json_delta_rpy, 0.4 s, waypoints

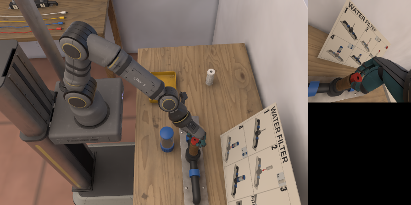R 465 -168 176, -1 0 -100, 79 -61 -1, 20, tips 12 21 104, 19 54 106, 4 54 105. Base. Camera 364 -583 1053, -4 55 -83, 100 -2 -6

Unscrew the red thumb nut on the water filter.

{"arm": {"position": {"x": -0.1, "y": 0.1, "z": -0.2}, "rotation": {"roll": -0.1, "pitch": -0.1, "yaw": 29.8}, "grip": 0.07, "thumb": {"thumb_x": 4.6, "thumb_y": 22.8, "thumb_z": -7.3}, "index": {"index_x": -2.3, "index_y": -18.2, "index_z": -6.3}, "middle": {"middle_x": 0.3, "middle_y": -5.7, "middle_z": -2.2}}, "base": {"forward": -0.1, "left": 0.2, "turn_left": 0.0}}
